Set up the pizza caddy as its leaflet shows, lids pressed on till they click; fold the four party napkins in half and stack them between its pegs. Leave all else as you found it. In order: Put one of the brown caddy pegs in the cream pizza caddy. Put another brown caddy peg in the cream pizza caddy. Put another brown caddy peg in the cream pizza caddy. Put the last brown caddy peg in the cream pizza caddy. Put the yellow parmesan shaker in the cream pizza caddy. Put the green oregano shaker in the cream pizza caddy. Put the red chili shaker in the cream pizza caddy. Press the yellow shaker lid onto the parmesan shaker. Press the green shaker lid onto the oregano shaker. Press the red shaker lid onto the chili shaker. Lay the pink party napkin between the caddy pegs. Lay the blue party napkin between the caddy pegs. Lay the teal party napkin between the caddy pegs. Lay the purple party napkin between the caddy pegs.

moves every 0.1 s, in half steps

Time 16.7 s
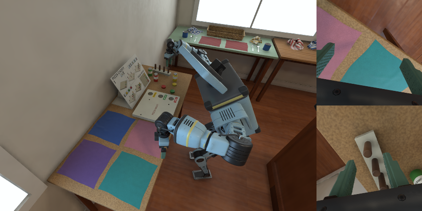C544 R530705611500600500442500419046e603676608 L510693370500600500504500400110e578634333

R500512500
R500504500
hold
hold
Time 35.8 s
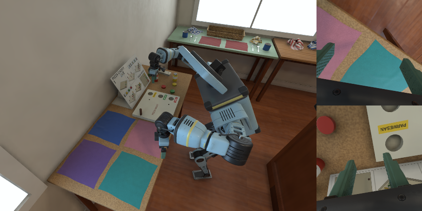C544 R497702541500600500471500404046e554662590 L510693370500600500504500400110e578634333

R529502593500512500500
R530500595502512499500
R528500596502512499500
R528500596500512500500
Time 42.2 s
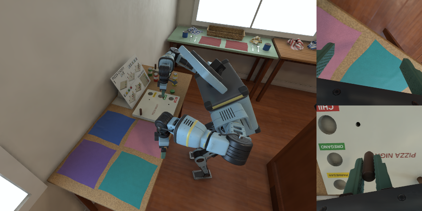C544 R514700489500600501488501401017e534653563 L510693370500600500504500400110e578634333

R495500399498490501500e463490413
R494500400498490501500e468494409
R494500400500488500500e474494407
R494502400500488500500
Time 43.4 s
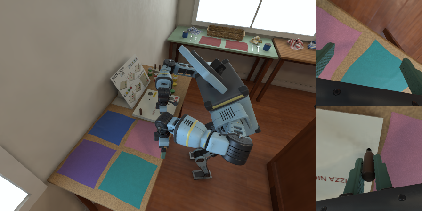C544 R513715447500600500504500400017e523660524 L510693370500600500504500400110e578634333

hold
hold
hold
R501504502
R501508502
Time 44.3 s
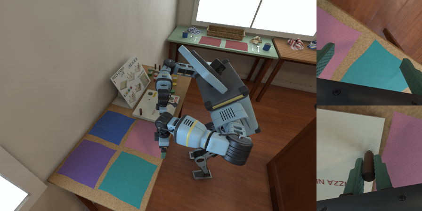C544 R513718448500600500503500400017e523660524 L510694370500600500504500400110e578634333

hold
hold
R498504501
R498510501
R500514500
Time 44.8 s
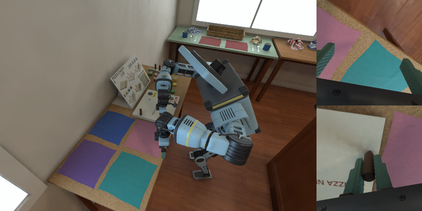C544 R513719448500600500503499400017e522661525 L510693370500600500504500400110e578634333

R500516500
R500516500
R500516500
R500516500
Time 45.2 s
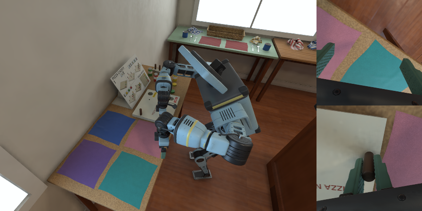C544 R513722448500600499503499400017e522663525 L510693370500600500504500400110e578634333

R500518500
hold
hold
R500510500
R500504500501500502529
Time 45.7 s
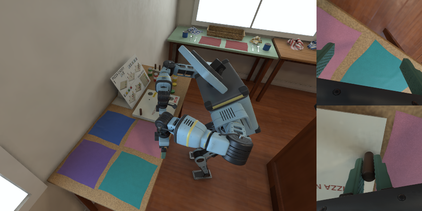C544 R513722448500600500503500400017e522663525 L510693370500600500504500400110e578634333

R502502499
R502502499500500500500
hold
hold
hold
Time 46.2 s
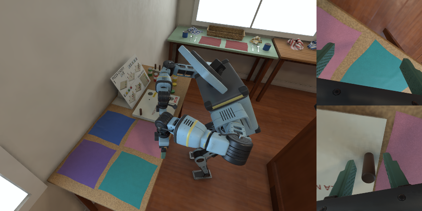C544 R513722448500600500503500400046e522663524 L510693370500600500504500400110e578634333

R498490501
R500478500
R500462500
R500448503
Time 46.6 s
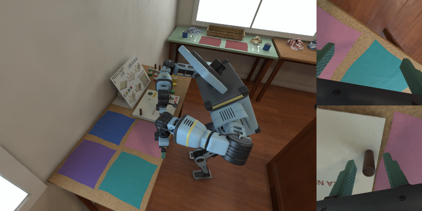C544 R513717448500600500503500400046e523660524 L510693370500600500504500400110e578634333

R498432511
R499426526500502500500
R499446556500506500500e511470552
R499474583502510499500e513484578
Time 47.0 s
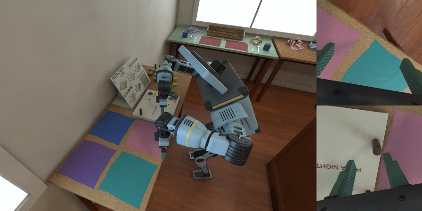C544 R512703454499600500502500400046e524653531 L510693370500600500504500400110e578634333

R500492597500512497500e516496593
R499498600499510498500e521502596
R499500600500510500500
R499500600502510499500
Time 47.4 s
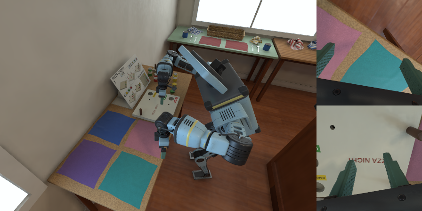C544 R512702476500600499493499400046e529654552 L510693370500600500504500400110e578634333

R498500598502510499500
R498502598502512499500
R501500599500512500500e548510582
R499500600500510500500e554504577
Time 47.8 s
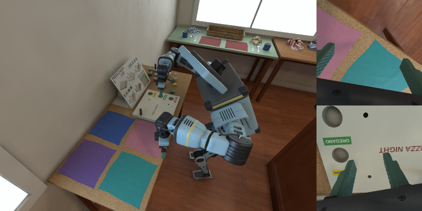C544 R511703498500600500485500401046e538656571 L510693370500600500504500400110e578634333

R498500598502510499500
R498500598502510499500
R498500598500512500500
R498500598500512500500
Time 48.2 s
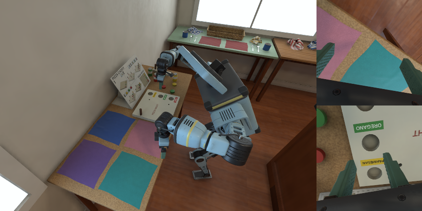C544 R511702518500600500478500403046e550660586 L510693370500600500504500400110e578634333

R499500600500510500500
R499500600500510500500e559514543
R499500600502510499500e559512539
R498500598502510499500e554514532
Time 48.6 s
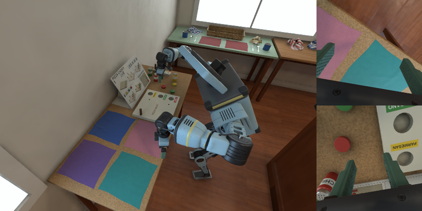C544 R510702543500600500469500405046e564664596 L510693370500600500504500400110e578634333

R498502598500512500500e553512528
R496500600501512502500
R496500600503510500500
R499500600502510499500
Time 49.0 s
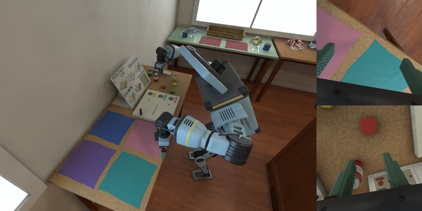C544 R510702565500600500461500408046e575667602 L510693370500600500504500400110e578634333

R499500600500510500500
R499500600500512500500
R498502598503512500500
R498500598503510500500
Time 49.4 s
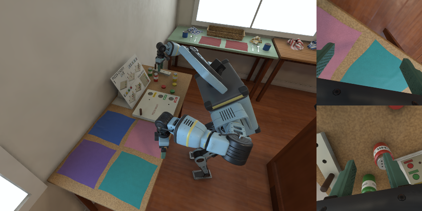C544 R509703587500600500453500412046e581669604 L510693370500600500504500400110e578634333

R499500600500510500500
R499500600500512500500
R498502598503512500500
R497504597503510500500
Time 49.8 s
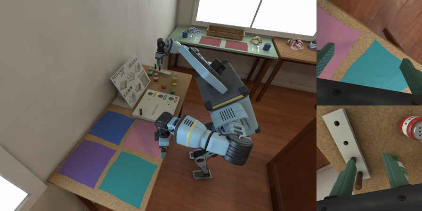C544 R509703609500600499446500416046e582670605 L510693370500600500504500400110e578634333

R497520580503508500500
R498540558503506500500
R499552533e506502501 Le500500500
R500556513
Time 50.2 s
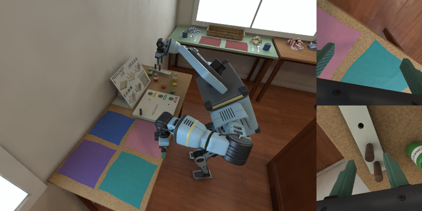C544 R508710622501600500442500419046e582671604 L510693370500600500504500400110e578634333

R498554501
R500550500
R500538500
R500526500
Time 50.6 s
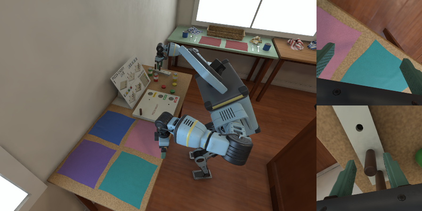C544 R508721623501600500442500419046e583672605 L510693370500600500504500400110e578634333

R500512500
R500504500
hold
hold
R500500497500500500484
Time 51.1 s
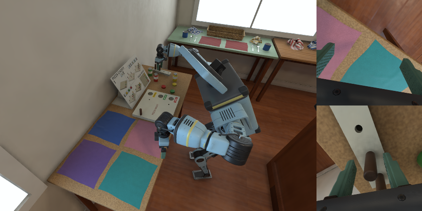C544 R508723623500600500442500419046e583673605 L510693370500600500504500400110e578634333

R499500496500500500460
R498500497500500500460
R499500498500500500471
hold
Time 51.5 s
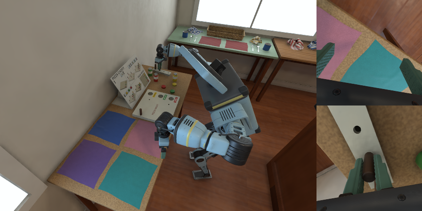C544 R508723622500600500442500419017e583673605 L510693370500600500504500400110e578634333

hold
hold
R500490500
R500480500
R500472500
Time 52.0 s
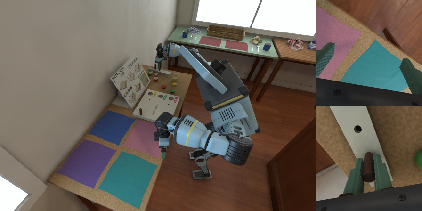C544 R508721622500600500442500419017e583673605 L510693370500600500504500400110e578634333

R498466501
R498452501
R499438496
R496430478500498500500
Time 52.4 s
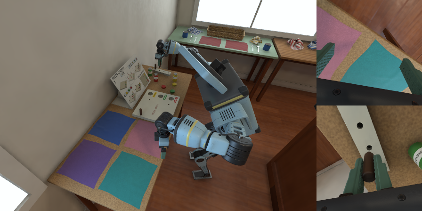C544 R508710622500600500442500419017e582671604 L510693370500600500504500400110e578634333

R490432456500494500500
R485456432500492500500
R483482413499490498500
R482496404499488498500
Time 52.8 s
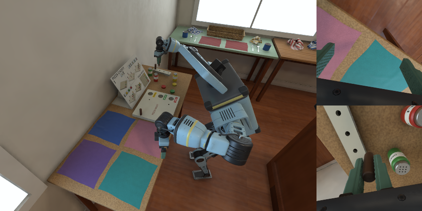C544 R505700608500600501447500415017e579668603 L510693370500600500504500400110e578634333

R480500403497488500500e484490492
R482500401498488501500
R482500401500488500500
R482500404499488498500
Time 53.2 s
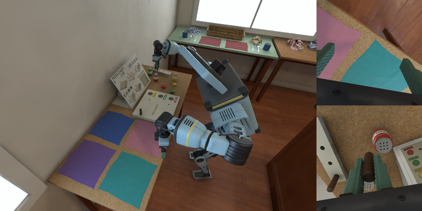C544 R502700586500600501455501411017e574667602 L510693370500600500504500400110e578634333

R482500404497488500500
R480500403498488501500
R480500403500488500500e458484476
R482500404500488500500
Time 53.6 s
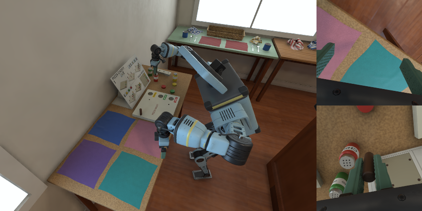C544 R498700565500600500463501407017e565664597 L510693370500600500504500400110e578634333

R482500404498490501500
R482500404497490500500
R482500404500488500500
R482500404500488500500e446482453
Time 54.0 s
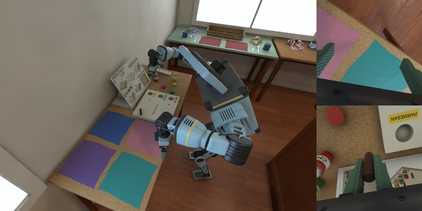C544 R494700543500600500472500404017e554662589 L510693370500600500504500400110e578634333

R482500404500488500500
R482498404500488500500
R482500404498488501500
R482502404498488501500
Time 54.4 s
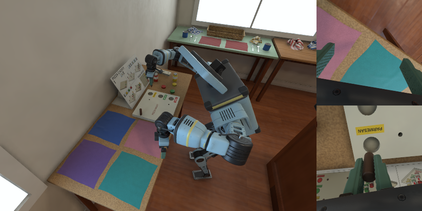C544 R490700522500600500481500402017e542659577 L510693370500600500504500400110e578634333

R482510411500490500500e455494439
R486530431500492500500e468498454
R492548452498494501500e480512473
R497554475498496501500e485526486
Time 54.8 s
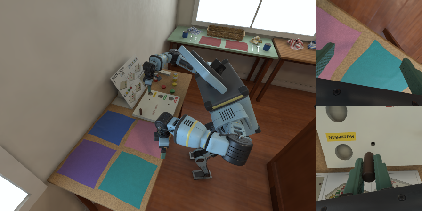C544 R487706506501600500487500401017e534660566 L510694370500600500504500400110e578634333

R500552493e494526499 Le499502498
R500540500
R501526502
R500510500
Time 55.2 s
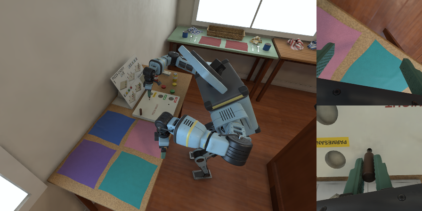C544 R487714505500600499488499401017e534664567 L510694370500600500504500400110e578634333

hold
hold
R500506500
R500512500
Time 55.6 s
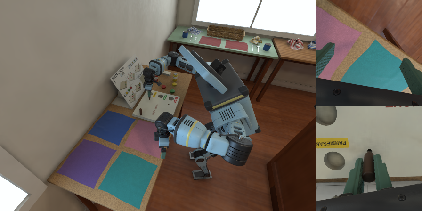C544 R487716505500600499488500401017e534665567 L510693370500600500504500400110e578634333

R500514500
R500512500
R500512500
R500512500
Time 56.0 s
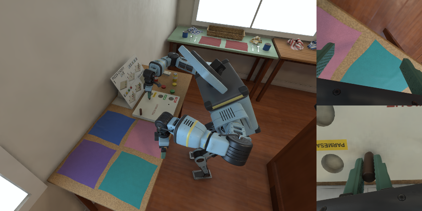C544 R487719505500600499488499401017e533666567 L510693370500600500504500400110e578634333

R500512500
R500512500
hold
R500502500
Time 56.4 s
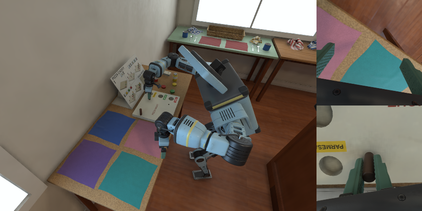C544 R487721505500600499488499401017e533667567 L510693370500600500504500400110e578634333

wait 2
R500506500
R500512500
R500514500
R500516500
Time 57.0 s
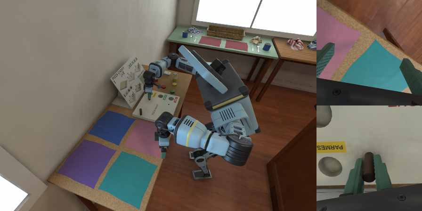C544 R487722505500600499488499401017e533668567 L510693370500600500504500400110e578634333

R500518500502500499500
hold
hold
R500510500
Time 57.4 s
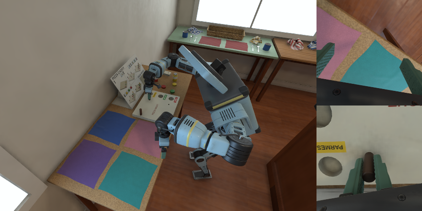C544 R487722505500600500488500401017e533668567 L510693370500600500504500400110e578634333

R500504500500500500529
R500502500
hold
hold
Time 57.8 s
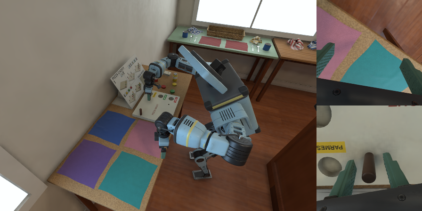C544 R487722505500600500488500401046e533668567 L510693370500600500504500400110e578634333

hold
hold
R500490500
R500480500
R500466500
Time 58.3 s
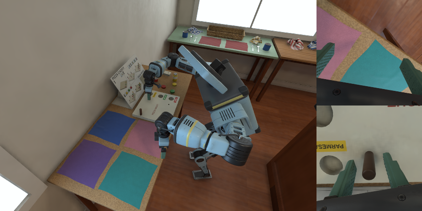C544 R487720505500600500488500401046e533667567 L510693370500600500504500400110e578634333

R498452501
R500436507
R501428519500502500500e512460506
R504444549500506500500e523472528 Le500500500
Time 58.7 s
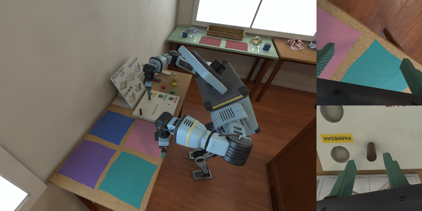C544 R487709506500600500488500401046e535660567 L510693370500600500504500400110e578635333

R507468577499510498500e536490548
R508486591499512498500e542502556
R510500597502510499500e544510557
R508500596500510500500
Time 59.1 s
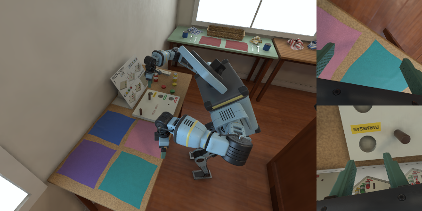C544 R489702526500600500479500402046e543660579 L510693370500600500504500400110e578634333

R510502594500512500500
R508502596500512500500
R508500596502510499500
R508500596502510499500
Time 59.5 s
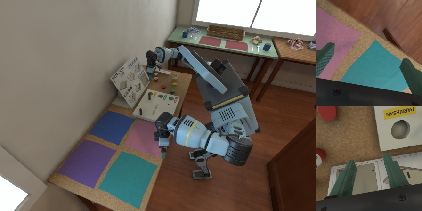C544 R490703547500600500471500404046e553663589 L510693370500600500504500400110e578634333

R508500596500512500500
R508500596500512500500
R510500594501510502500e538504524
R510500594501510502500e535498521
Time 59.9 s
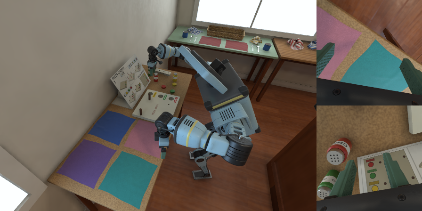C544 R492703566500600499464499407046e562665596 L510693370500600500504500400110e578634333

R508500596502512499500
R508500596502512499500
R508502596500512500500
R508500596501512502500
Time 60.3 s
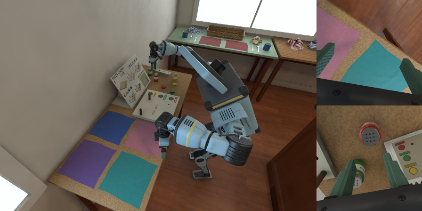C544 R494703590500600499455500411046e568666599 L510693370500600500504500400110e578634333

R510500594503510500500
R508500596502510499500
R508500596500512500500
R510500594501512502500
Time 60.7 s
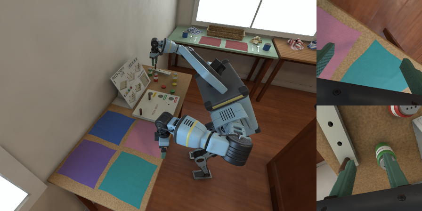C544 R496703611500600499447499415046e569667600 L510693370500600500504500400110e578634333

R509506590503510500500
R506524572503508500500
R504544549503506500500
R502552526
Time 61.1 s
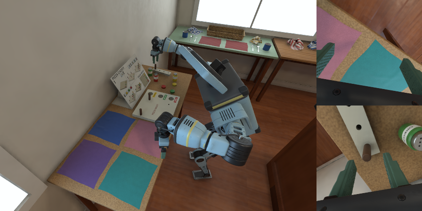C544 R497708627500600500442500419046e568668599 L510693370500600500504500400110e578634333

R500554510
R498552501e506510505
R500548500
R502536499
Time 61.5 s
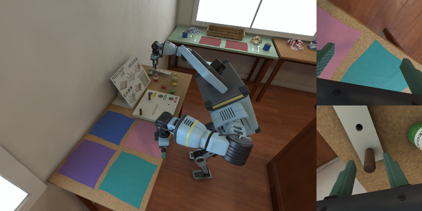C544 R497718628500600500442500419046e569670599 L510693370500600500504500400110e578634333

R500524500
R499510498
R499502498
R500500500
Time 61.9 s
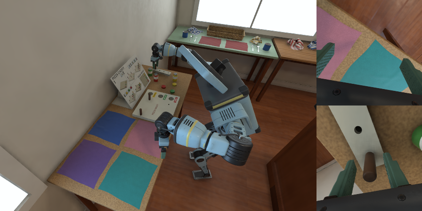C544 R497723628500600500442500419046e569672600 L510693370500600500504500400110e578634333

hold
R500500500500500500484
hold
R499500498
hold
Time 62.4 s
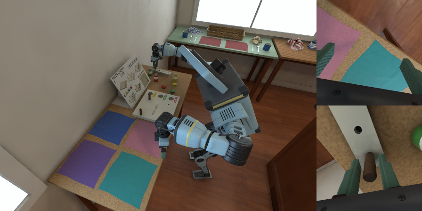C544 R497723628500600500442500419030e569672600 L510693370500600500504500400110e578634333

R499500498500500500470
hold
hold
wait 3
R500492500
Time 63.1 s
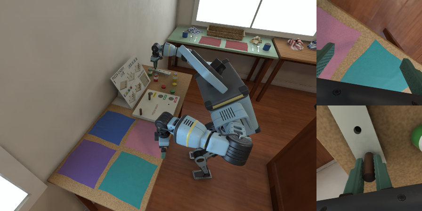C544 R497723627500600500442500419017e569672600 L510693370500600500504500400110e578634333

R500482500
R500472500
R500464500
R500452500
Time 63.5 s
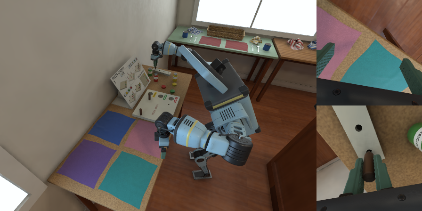C544 R497717627500600500442500419017e569670599 L510693370500600500504500400110e578634333

R500440497
R503432480499498498500
R508432460499496498500
R513456433500492500500
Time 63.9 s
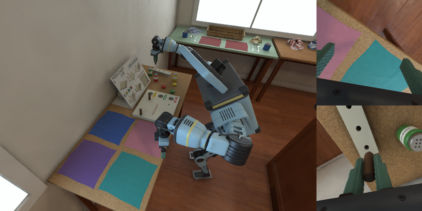C544 R498703623500600500443500418017e569666599 L510693370500600500504500400110e578634333

R517482413500488500500
R520496406497488500500
R520500403496488498500
R520502403496488498500
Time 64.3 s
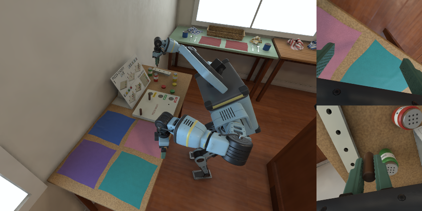C544 R502700603500600501451500413017e576668602 L510693370500600500504500400110e578634333

R519502401497488500500e514498502
R519502401497488500500e508492501
R520500403499488498500e500496500
R520500403499488498500
